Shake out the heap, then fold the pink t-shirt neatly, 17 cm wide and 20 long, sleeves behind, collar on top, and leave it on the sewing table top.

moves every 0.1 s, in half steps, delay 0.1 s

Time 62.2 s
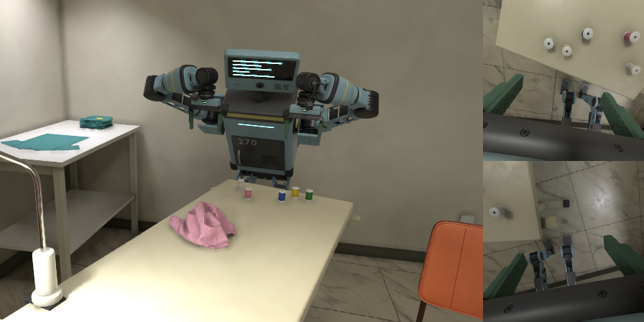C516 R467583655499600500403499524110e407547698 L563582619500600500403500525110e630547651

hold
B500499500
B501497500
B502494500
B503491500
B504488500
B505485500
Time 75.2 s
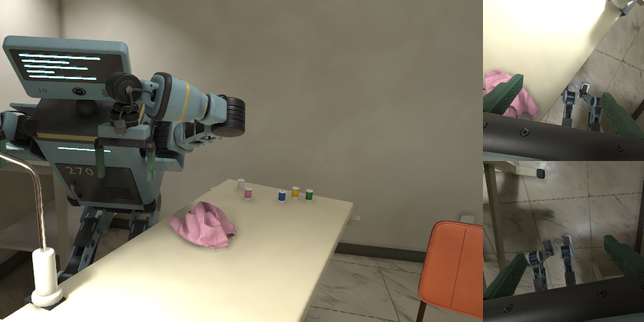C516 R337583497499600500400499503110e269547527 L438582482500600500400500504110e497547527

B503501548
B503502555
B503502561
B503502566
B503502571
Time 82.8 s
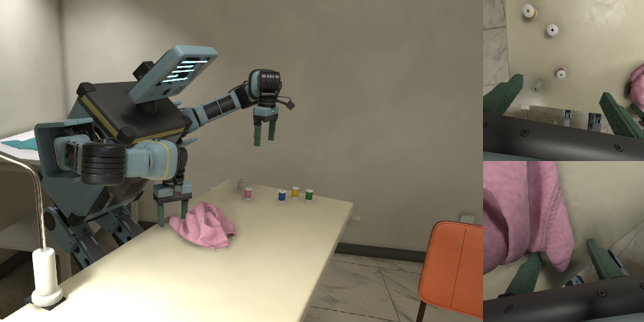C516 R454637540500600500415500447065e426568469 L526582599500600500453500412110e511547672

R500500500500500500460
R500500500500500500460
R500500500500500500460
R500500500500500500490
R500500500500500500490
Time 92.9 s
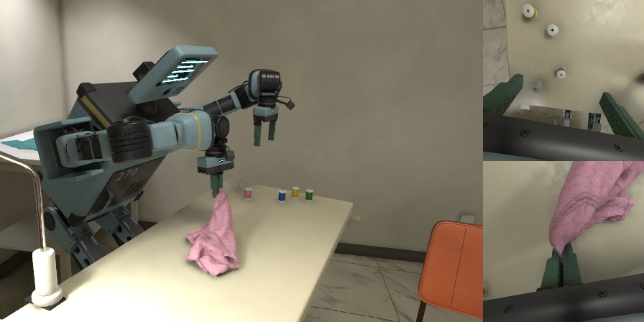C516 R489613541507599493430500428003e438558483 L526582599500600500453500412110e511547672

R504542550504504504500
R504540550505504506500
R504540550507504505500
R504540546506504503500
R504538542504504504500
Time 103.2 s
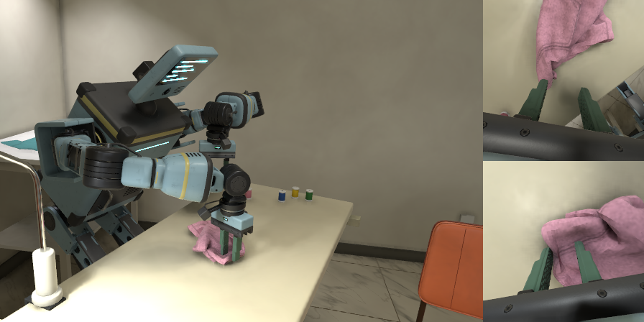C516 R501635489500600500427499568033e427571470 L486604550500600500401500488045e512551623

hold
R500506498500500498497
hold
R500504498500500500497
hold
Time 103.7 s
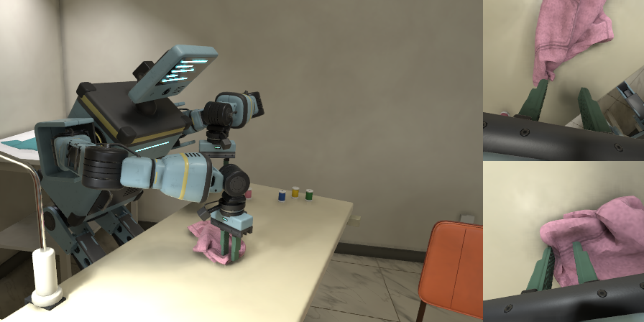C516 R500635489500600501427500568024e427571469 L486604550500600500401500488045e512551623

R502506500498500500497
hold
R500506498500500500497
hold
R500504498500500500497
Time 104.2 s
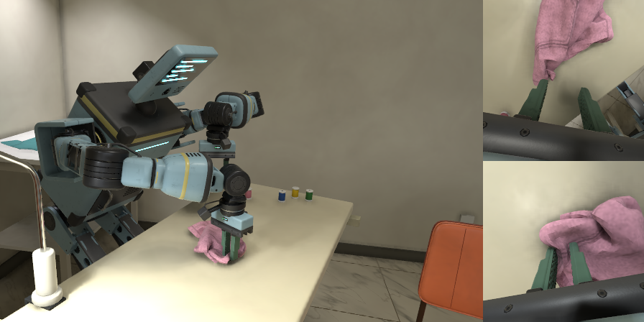C516 R501635489500600501426499568019e427571470 L486604550500600500401500488045e512551623

hold
R500506498500500500497
hold
R500506500500500500497
hold
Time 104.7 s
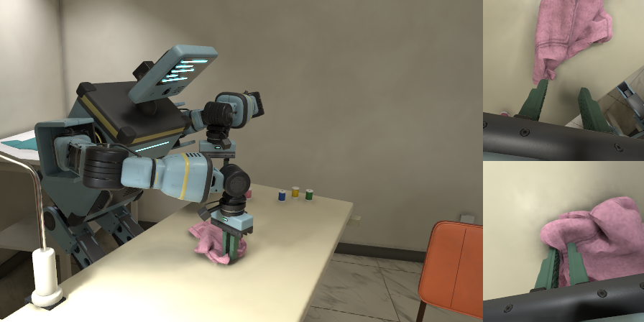C516 R500635489500600501426499568011e427571470 L486604550500600500401500488045e512551623

R500504498498500500497
hold
R500506500500500500497
hold
hold
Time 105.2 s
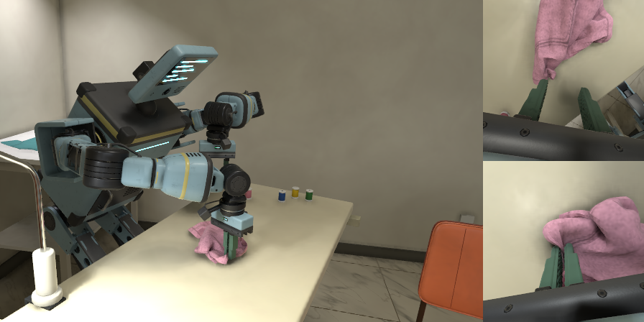C516 R501635489500600500426500568005e427571470 L486604550500600500401500488045e512551623

hold
hold
R500506498500500500508
hold
hold
R500504500
hold
R500506500
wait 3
R500498500500500500490
R500488502
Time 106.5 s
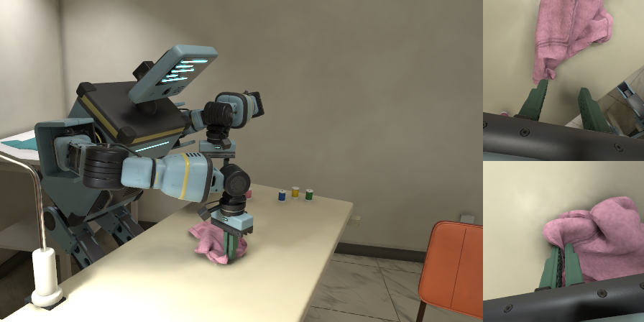C516 R501635489500600500426499568006e427571470 L486604550500600500401500488045e512551623

R498476504500498500500
R497458506500496498500
R497442508500494498500
R497432508500494500500
R497428510500494500500
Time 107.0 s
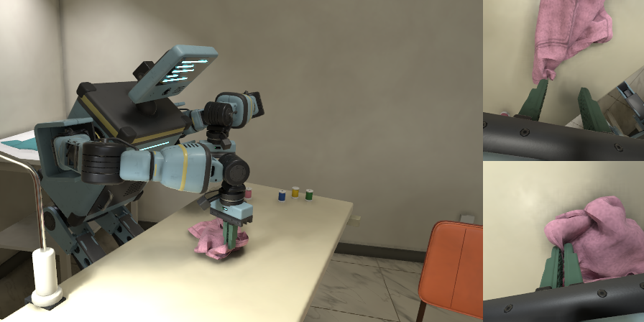C516 R500625491501600500424500565005e426565470 L486604550500600500401500488045e512551623

R499426510498494500500
R499426510498492498500
R501426510495492492500e493460507
R503426508493494489500e486458505
R503424508491494487500
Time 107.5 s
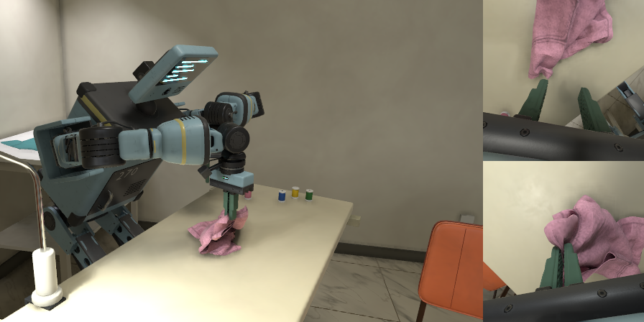C516 R500605494504600498420505560005e424555471 L486604550500600500401500488045e512551623

R505426508491494485500
R505426508489494485500
R505426508489494487500
R505424508491494485500
R505424508491494485500
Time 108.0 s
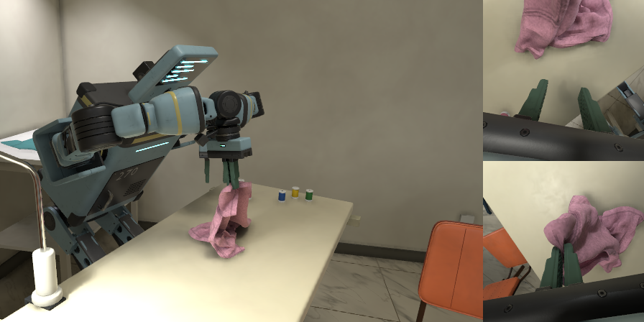C516 R501584496518598489419521555005e421546473 L486604550500600500401500488045e512551623

R505424508491494485500e487462513
R505424508491494485500
R505424508491494485500
R505426508491494487500e501486510
R505430508491494487500
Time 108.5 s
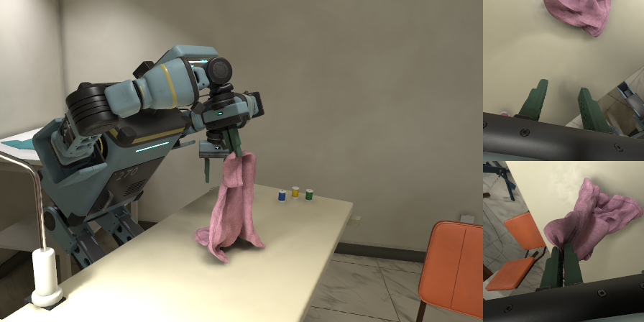C516 R502563498532593482420537548005e419538477 L486604550500600500401500488045e512551623

R505438506491494487500
R505448506493496489500
R502462504495498492500
R502480502
hold
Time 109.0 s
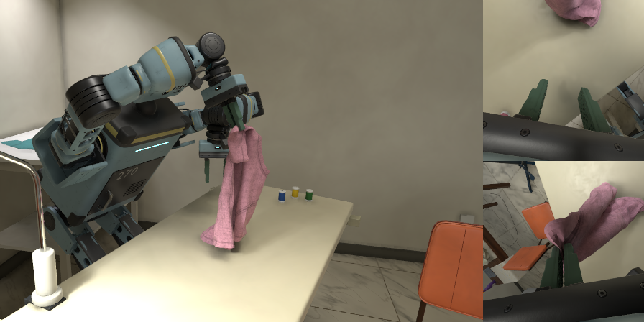C516 R503549499541588478422547542004e418534479 L486604550500600500401500488045e512551623

hold
hold
hold
hold
hold
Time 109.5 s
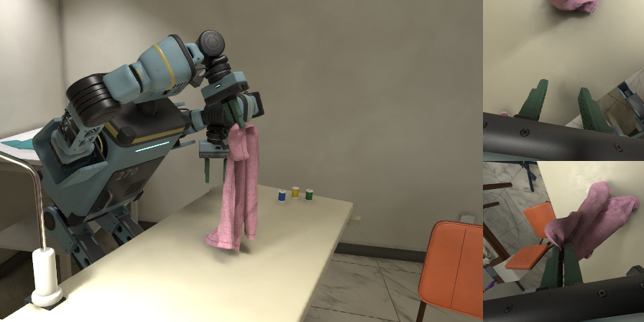C516 R503549499541588478422547542004e418534479 L486604550500600500401500488045e512551623

hold
hold
hold
hold
hold
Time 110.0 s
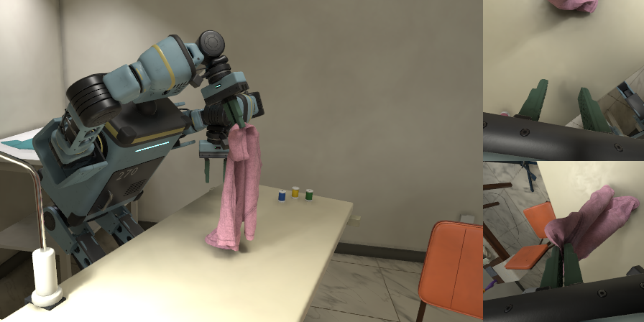C516 R503549499541588478422547542004e419534479 L486604550500600500401500488045e512551623

hold
hold
hold
hold
hold
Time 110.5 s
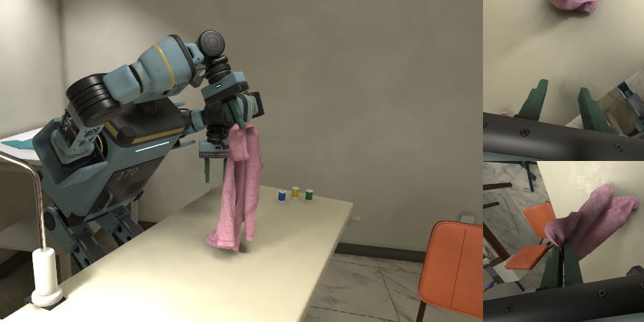C516 R503549499541588478422547542004e418534479 L486604550500600500401500488045e512551623

hold
hold
hold
hold
hold
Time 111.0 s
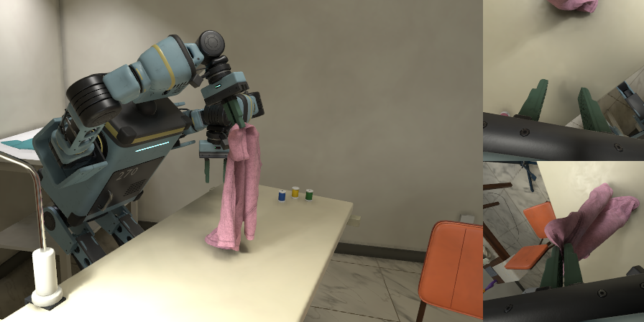C516 R503549499541588478422547542004e418534479 L486604550500600500401500488045e512551623

hold
hold
hold
hold
hold
L510496499496502500515
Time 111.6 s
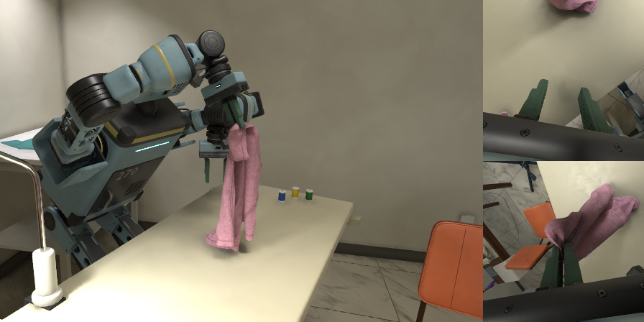C516 R503549499541588478422547542004e418534479 L486604550500600500401500488045e512551623

L520492500490504499500
L532488499482506500500
L538484497478508500500
L544482494476510500500
L543482492474510498500
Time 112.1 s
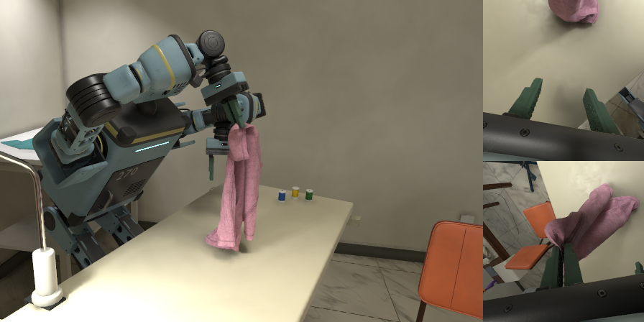C516 R503549499541588478422547542004e418534479 L493601550500599486400499493060e515554633

L543484490474510498500
L541484488474512498500
L539486488474512500500e510518541
L537488489474510500500
L535490487474510500500
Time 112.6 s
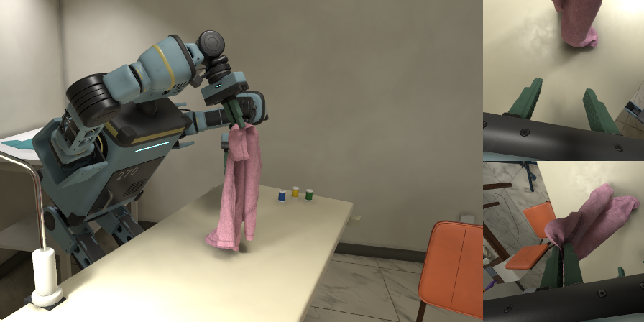C516 R503549499541588478422547542004e418534479 L504597547498592462400499504060e518559644

L533494487472510501500
L531494485472508501500
L529496483474508504500
L526496480474510506500
L524498478472510505500
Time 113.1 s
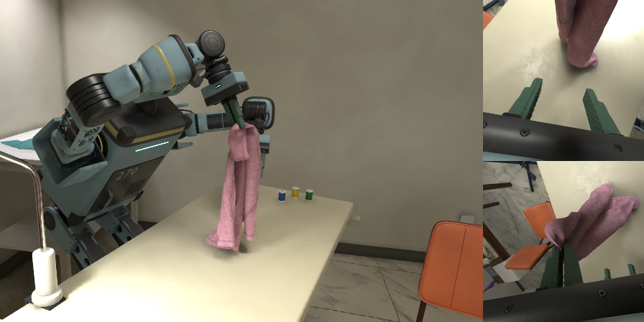C516 R503549499541588478422547542004e418534479 L513595542492580441401499513060e520569651

L522498476472508505500
L520496474472508506500
L519496470472510506500
L517498468472510505500
L515498469474508504500e499538494
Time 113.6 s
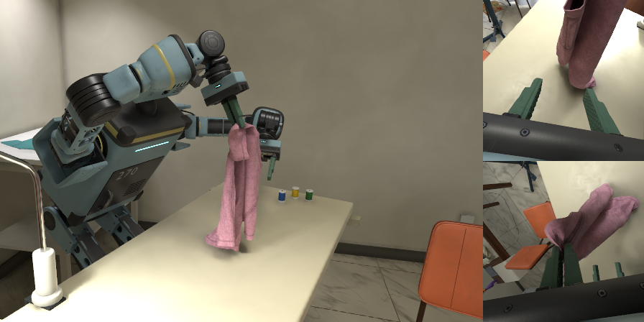C516 R503549499541588478422547542004e418534479 L518594535482561423402498522060e521581651

L513498467474508506500e499536488
L511496467474508506500
L507498469476508504500
L506498475480506504500
L502500482486504503500
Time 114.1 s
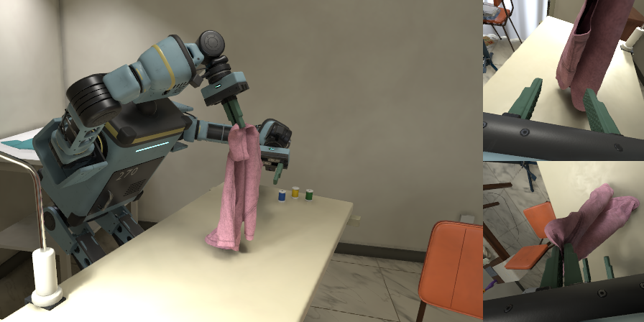C516 R503549499541588478422547542004e419534479 L521593527474543414404500529060e520589648

L503500490
L500500496498500500500
hold
hold
L497502494500500500490
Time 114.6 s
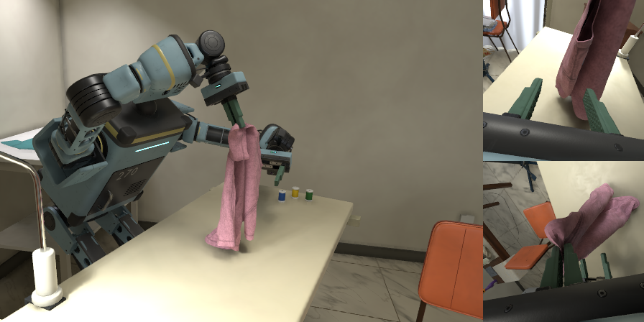C516 R503549499541588478422547542004e419534479 L522593525472537412405500530060e520592646

L491506485498502500500
L486508475496502500500
L485510469496500502500
L481510466496500502500
L479510464496500500500
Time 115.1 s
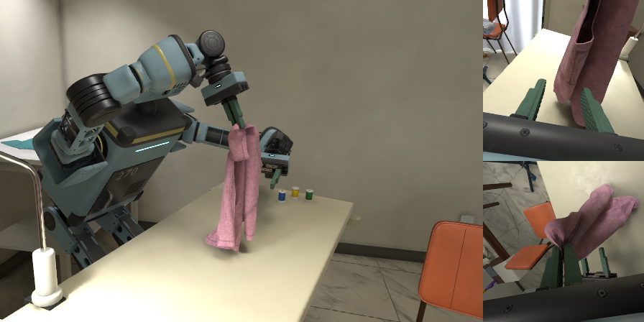C516 R503549499541588478422547542004e419534479 L519595520471535411405500531050e519594642

L481510464496498500500e496504474
L483510467496498502500e496504476
L488508475496500500500e496506480
L490508481496500500500e497506484
hold
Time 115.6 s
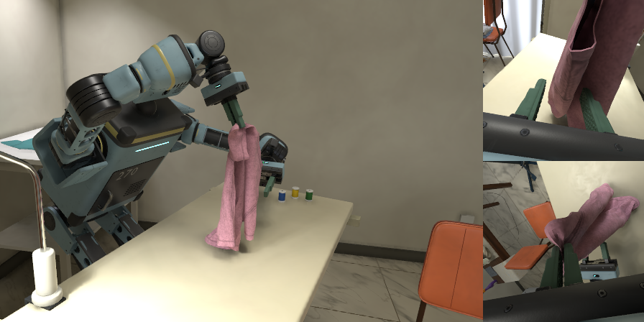C516 R503550499541588478422547542004e419534479 L514598511471531410405501531050e518597634

L498500498
hold
hold
L500500500500500500460
L500500496500500500460
L497502494500500500460
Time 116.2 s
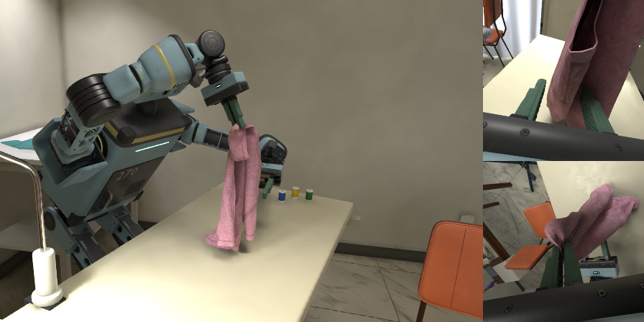C516 R503549499541588478422547542004e419534479 L514598510471531409405500531050e518597634

hold
hold
L500500500500500500464
hold
hold
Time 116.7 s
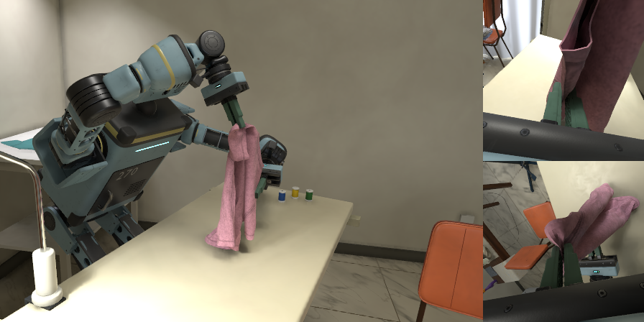C516 R503549499541588478422547542004e418534479 L513598509471531409405500531002e518597634

hold
hold
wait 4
R502498498498498498500 L505492512504502496500
L510482525507502491500
R502496496 L513472537511502487500
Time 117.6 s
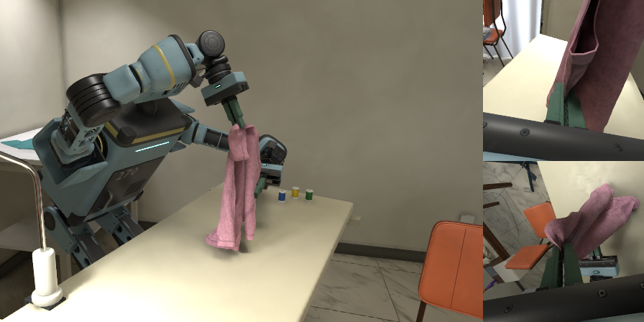C516 R503549499542588478422547542004e418534479 L514598510471532410405501531002e518596634

R502496496500498498500 L516466545515502485500
R502496496498498496500 L516460547518504480500
R503496494498498496500 L516458547518504478500
R503494494498498496500 L514454543518502478500e504436524
R501492494e502508496 L512452539518500480500
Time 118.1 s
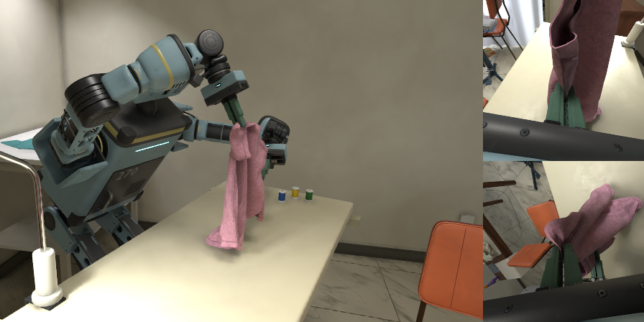C516 R504548498544587477423550540004e418534479 L518588521475548416407512534002e520584641

R501490494498498496500e506512495 L511450535518498480500
R501492494e504510496 L509450533518496478500
R501492494498498498500 L507448532518496478500
R499490494498498496500 L506446528518496478500
R499490494500498496500 L508446525518496478500
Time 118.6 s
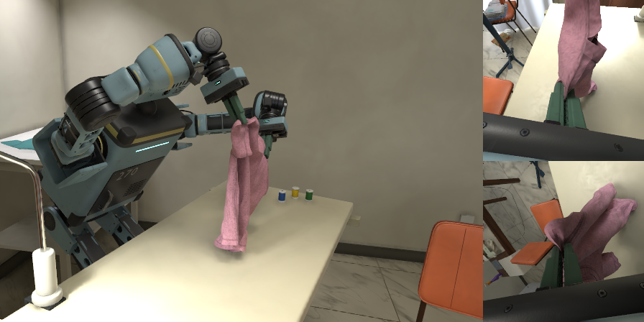C516 R504546496547585476424552538004e418536478 L521573532490567426410525535002e519563644

R501490494500498496500 L508446523518496478500
R501492494498496498500 L508450521518494478500
R501492494498496498500 L508454519516492478500
R501492492 L508454517516490478500e477442494
R501494492500498496500 L507454515514490479500
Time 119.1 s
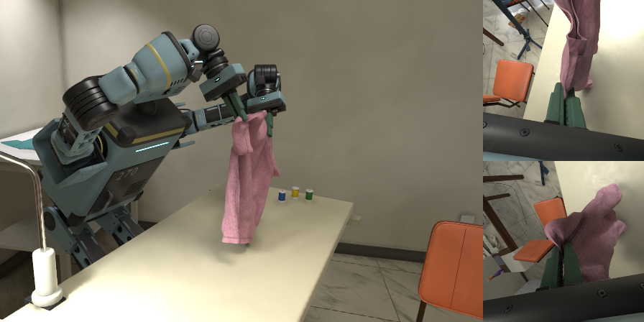C516 R505544494550584477424555535004e417536477 L523560538509578438414537535002e514548641

R503494494 L509454515514488479500
R503494494498498498500 L509456515514488479500
R504494496498498498500 L509456513514488479500
R503496494 L509458511514488479500e482474474
R503496494500498498500 L509462509514490479500e487488469
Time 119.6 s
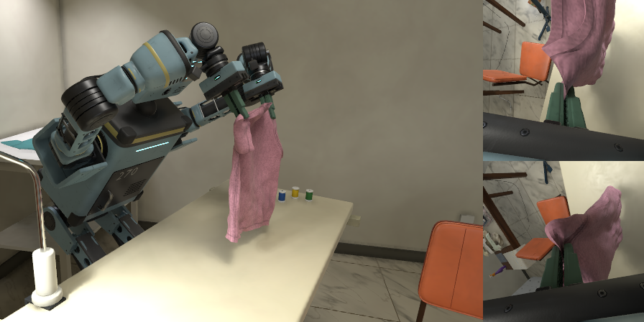C516 R505542493552583477425556533004e417536477 L526549541528582450419548533002e509538638

R503498494 L509468507512490481500e487490471
R502498496 L507474505509492485500
R502496498498498498500 L505480506507494489500
L502490504
L500496500
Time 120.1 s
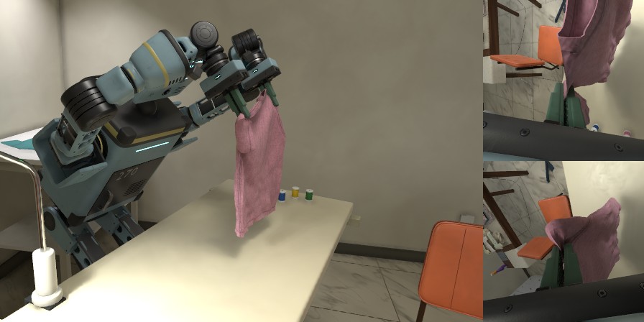C516 R506541491553582477425558532004e417536477 L528540544545581462424557532002e505534632

L500500498500500498500
hold
L500500500
hold
hold
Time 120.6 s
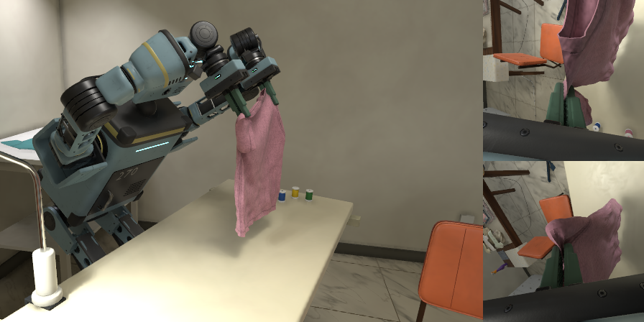C516 R506541491553582477425558532004e417536477 L528540543546580462425558532002e505534632

hold
hold
hold
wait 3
R498496500 L500496500
R498486500e506496499 L498486500e507506487
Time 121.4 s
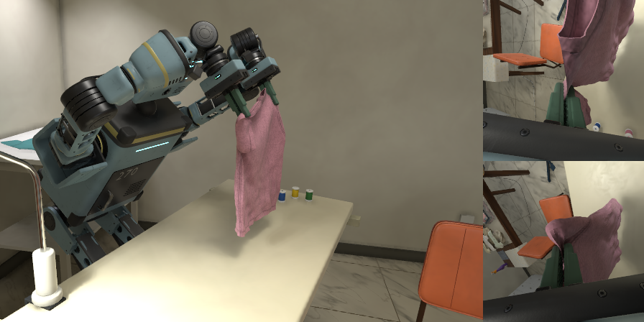C516 R506541491553582477425558532004e417536477 L528540543546580462425558532002e505534632

R498470500e508486501 L496472502e508502481
R498460500e506474503 L498460502e504490482
R498452500e505466508 L500452502e498478482
R500446500e505460510 L500446500e494472482
R500450500e505462510 L500450500e493470485
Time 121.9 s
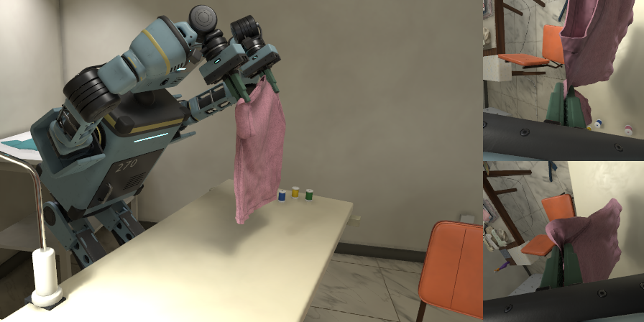C516 R505529492553582477425558532004e418529478 L527528544546580461425558532002e506530626

R500454500500500498500e503464508 L500456500e495470488
R500462500e500466504 L500464500e495472492
R500462500e501464506 L500462500e495470492
R500462500e501466506 L500462500e495472492
R500464500e500466504 L500464500e495472494
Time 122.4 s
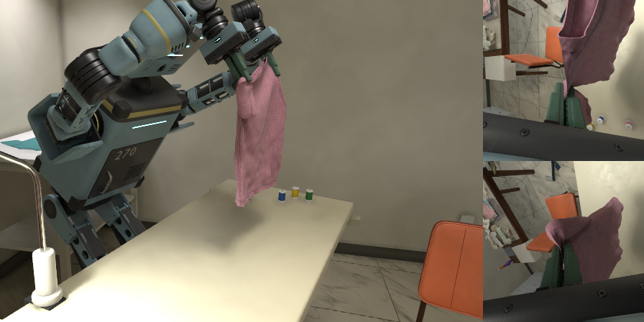C516 R505518492554581477425558532004e419519480 L527517544546580461425558532002e504522624

R500464500e501464506 L500462500e495470494
R500464500e501464506 L500464500e495470494
R500464500e501466506 L498464500e495472494
R500462500e501466506 L500462500e495470492
R500460500e501464506 L500462500e493470493
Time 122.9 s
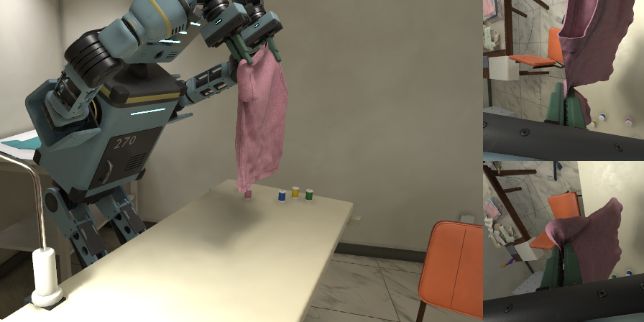C516 R505508492554581477425558532004e419510482 L527507544546580461425558531002e503514622

R500464498e499464506 L502464500e495472492
R502470498e498468504 L502470498e495476492
R504480498e500474500 L502480498e499482494
R504494500500500502500e502484498 L504494498e501496494
L504502500500500502500e501502494
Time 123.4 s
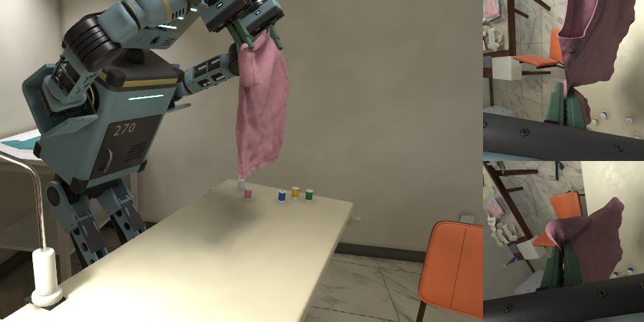C516 R506501492554581477425558532004e418503483 L527500543546580461425558531002e502509621

Le500502496
hold
R498492500
R498498500
hold
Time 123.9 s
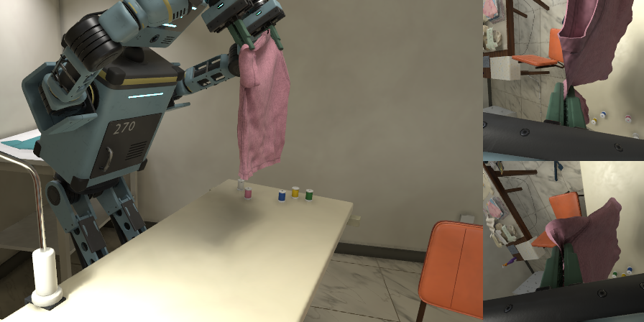C516 R506501491553582477425557532004e419502483 L528500543545580462425558531002e502509620

hold
hold
hold
hold
hold
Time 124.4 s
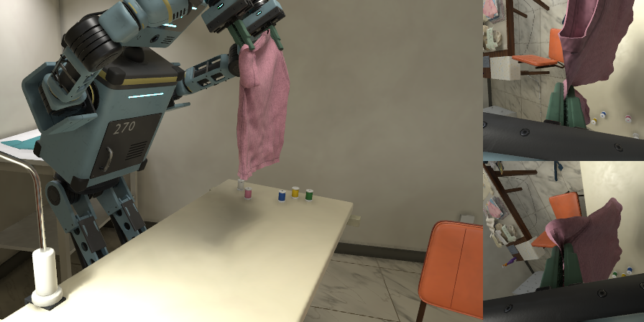C516 R506501491553582477425557532004e419502483 L528500543545580462424558531002e502509620

hold
hold
hold
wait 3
B501499501
B508495504
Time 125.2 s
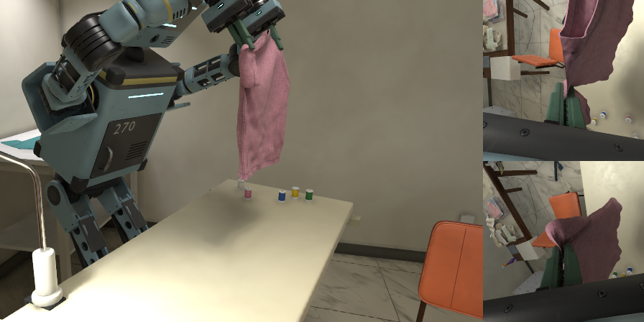C516 R506501492553582477425558532004e419502482 L528500544545580462424558531002e502509620

L500500498 B520487509
B533479514
B542474518
L505504491502500500500 B545472519
L502500500 B542473518
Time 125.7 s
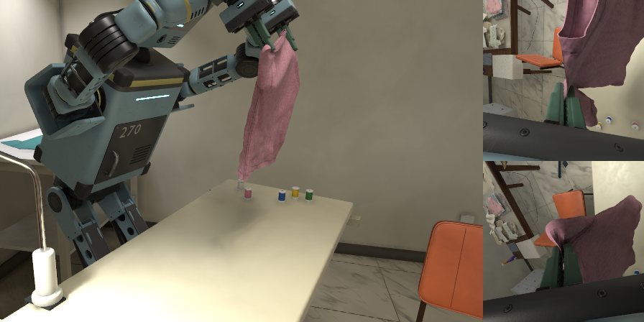C516 R523502479554582480423557528004e436502466 L542501532547581464423557528002e511509608

B535478516
B524485511
B511493505
hold
hold
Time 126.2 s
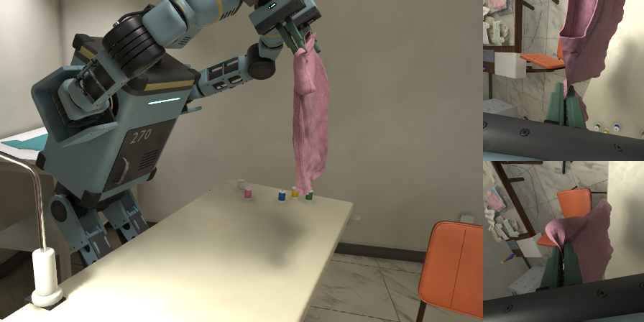C516 R534502473554582482422557526004e447502457 L551501526549581466422557525002e518509601

hold
hold
hold
hold
hold
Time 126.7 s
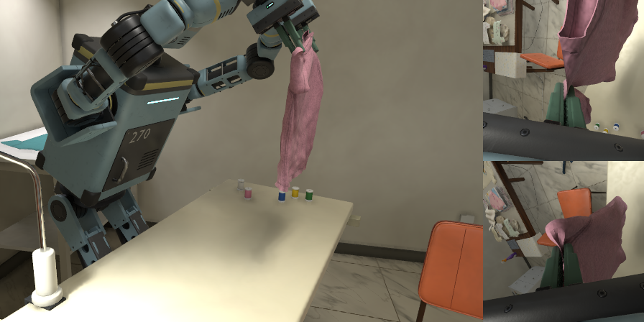C516 R533501473555582482422557526004e447502457 L550501527549581466422558525002e517509601

hold
hold
hold
hold
L500500500
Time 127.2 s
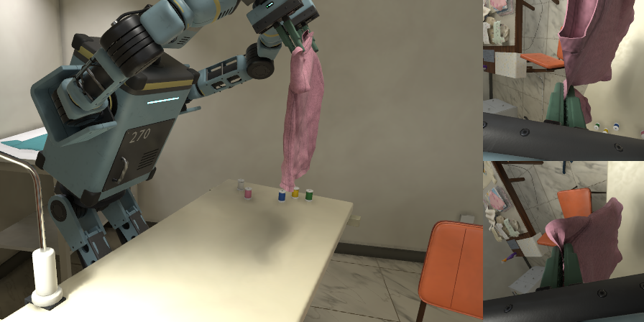C516 R533501473555582482422557526004e447502457 L550500527549580466422558525002e517509601

hold
hold
hold
hold
hold
